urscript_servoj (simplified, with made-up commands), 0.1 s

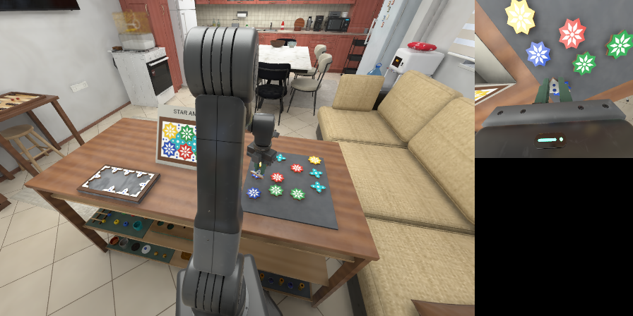R joints 23 29 95 0 55 28, 438 -230 95, 0 -1 -100, -77 -64 0, 18. Torso joints 342. Base. Camera -86 -19 633, 75 -16 -64, -21 -98 0
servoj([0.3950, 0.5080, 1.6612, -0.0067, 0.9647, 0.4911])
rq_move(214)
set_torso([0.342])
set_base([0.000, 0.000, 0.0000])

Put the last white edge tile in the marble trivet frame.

servoj([0.2784, 0.4727, 1.7099, 0.0034, 0.9533, 0.5670])
rq_move(235)
set_base([0.000, 0.000, 0.0001])
